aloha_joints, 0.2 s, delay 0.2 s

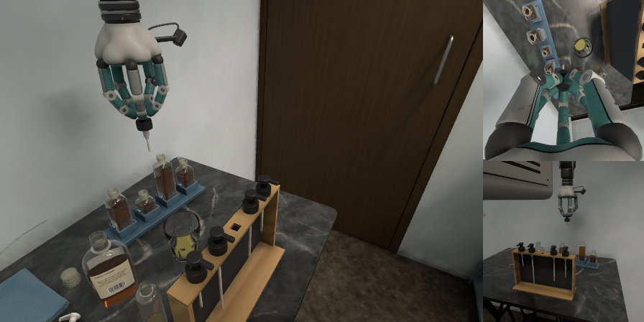R joints -7 46 84 0 51 -106, 674 81 331, 0 0 -100, -39 92 0, 15, tips 0 -16 146, 15 -5 146, 9 12 146, -9 12 146, -15 -4 146. Torso joints 863. Base. Camera 221 346 518, 53 -67 -53, -78 -62 0
[-0.129, 0.796, 1.458, 0.001, 0.887, -1.844, 0.09, 0.000, -0.016, 0.146, 0.015, -0.005, 0.146, 0.009, 0.012, 0.146, -0.009, 0.012, 0.146, -0.015, -0.004, 0.146, 0.863, 0.000, 0.000, 0.000]

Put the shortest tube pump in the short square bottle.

[-0.108, 1.035, 1.078, 0.000, 1.022, -2.409, 0.00, 0.000, 0.004, 0.134, -0.010, 0.005, 0.128, -0.008, -0.011, 0.126, 0.009, -0.011, 0.126, 0.011, 0.003, 0.127, 0.863, 0.000, 0.000, 0.000]
